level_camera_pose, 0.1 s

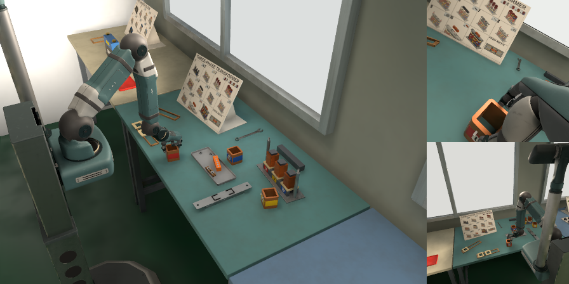R -198 1087 1450, -12 97 22, 88 0 48, 36, tips 16 11 124, 14 80 125, 7 44 64. Base. Camera 1994, 0 59 81, 100 1 0
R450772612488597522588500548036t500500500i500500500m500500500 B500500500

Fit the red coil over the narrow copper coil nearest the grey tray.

R450772613493599509577499564021t500510499i501490499m500501499
